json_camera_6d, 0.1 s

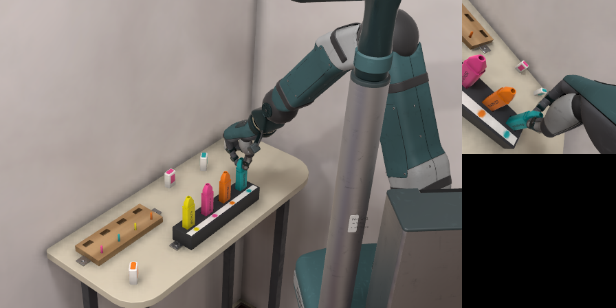R 25 21 1718, 9 75 65, -75 -38 54, 0, tips 15 37 125, 16 59 126, 6 45 62. Base. Camera 1083, 3 -83 -56
{"arm": {"position": [0.025, 0.021, 1.718], "rotation": [-0.652, 0.539, -0.533, -0.753, -0.379, 0.538], "gripper": 0.000, "thumb": [0.015, 0.037, 0.125], "index": [0.016, 0.059, 0.126], "middle": [0.006, 0.045, 0.062]}, "base": [0.000, 0.000, 0.000]}

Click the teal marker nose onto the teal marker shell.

{"arm": {"position": [0.026, 0.024, 1.719], "rotation": [-0.653, 0.540, -0.531, -0.752, -0.379, 0.539], "gripper": 0.000, "thumb": [0.017, 0.049, 0.121], "index": [0.018, 0.047, 0.122], "middle": [0.006, 0.045, 0.062]}, "base": [0.000, 0.000, 0.000]}
